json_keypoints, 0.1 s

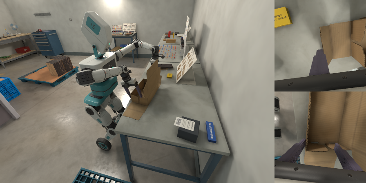R 425 -111 67, 31 9 -95, 95 -10 30, 97. L 480 310 79, 0 -6 -100, -7 -100 6, 0. Base. Camera 783 -888 699, -33 76 -57, 93 36 -6
{"right": {"points": [387.7, -122.0, 181.1, 369.3, -105.1, 49.9, 480.2, -116.6, 85.0]}, "left": {"points": [479.5, 316.2, 198.3, 478.9, 299.5, 79.1, 480.2, 319.5, 78.0]}, "base": [0.0, 0.0, 0.000]}

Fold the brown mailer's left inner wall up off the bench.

{"right": {"points": [391.7, -124.1, 163.6, 362.2, -106.5, 35.0, 474.1, -118.1, 59.2]}, "left": {"points": [486.1, 311.0, 187.3, 483.0, 274.7, 72.5, 484.3, 294.4, 68.0]}, "base": [0.1, -0.1, 0.000]}
